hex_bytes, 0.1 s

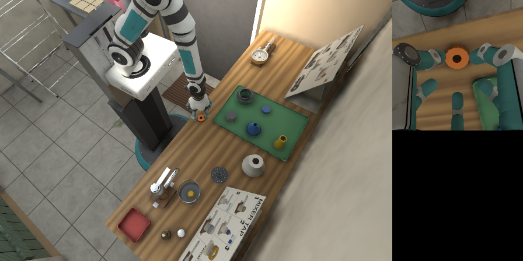R -60 990 591, 0 100 0, 97 0 -23, 60, tips 0 -38 147, 36 -12 146, 22 30 147, -22 30 147, -36 -12 146. Base. Camera 1066, -8 90 44, 100 8 0

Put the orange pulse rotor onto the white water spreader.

7FB80183D800800800A1E80080E8008008008007F17F3801800800800800800800800800800
